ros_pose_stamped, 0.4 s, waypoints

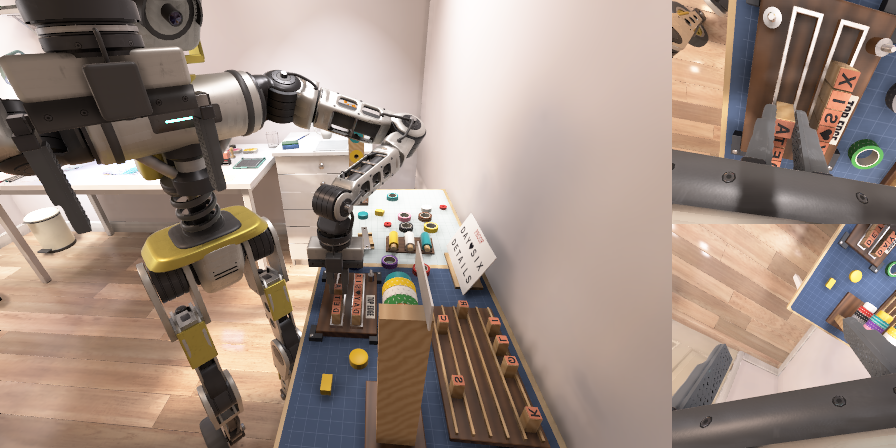R 387 -115 410, 0 0 -100, 0 100 0, 110. L 298 164 62, 0 0 -100, 71 70 0, 17. Base. Camera 708 -143 526, -69 52 -51, 63 78 -5
right_pose: {position: {x: 0.3869, y: -0.1153, z: 0.4102}, orientation: {x: 0.000, y: -1.000, z: 0.000, w: 0.000}}
right_gripper: {position: 0.1100}
left_pose: {position: {x: 0.2976, y: 0.1639, z: 0.0623}, orientation: {x: -0.385, y: -0.923, z: -0.001, w: 0.001}}
left_gripper: {position: 0.0169}
base: {forward: 0.0000, left: 0.0000, turn_left: 0.000}

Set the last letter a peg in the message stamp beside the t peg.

right_pose: {position: {x: 0.3869, y: -0.1153, z: 0.4102}, orientation: {x: 0.000, y: -1.000, z: 0.000, w: 0.001}}
left_pose: {position: {x: 0.3000, y: 0.1617, z: 0.0498}, orientation: {x: -0.385, y: -0.923, z: 0.000, w: -0.002}}
left_gripper: {position: 0.0004}
base: {forward: -0.0005, left: 0.0000, turn_left: 0.000}
